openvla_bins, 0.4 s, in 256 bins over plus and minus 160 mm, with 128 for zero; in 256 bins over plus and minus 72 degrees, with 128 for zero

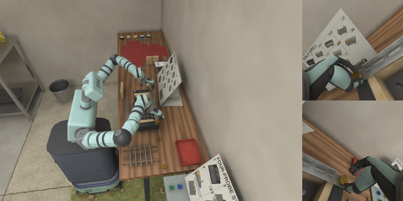R 43 126 1283, 0 70 72, 98 14 -13, 33, tips 12 17 105, 20 62 105, 5 62 105. L -2 -97 1541, 1 69 72, -94 24 -23, 14, tips 20 -23 103, 21 -54 106, 2 -46 104. Base. Camera 2026, 0 -70 -72

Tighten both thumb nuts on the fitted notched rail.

128 128 128 128 128 128 103 128 128 128 128 128 128 128 128 128 128 128 128 128 128 128 1 136 152 142 132 109 137 128 117 136 128 128 128
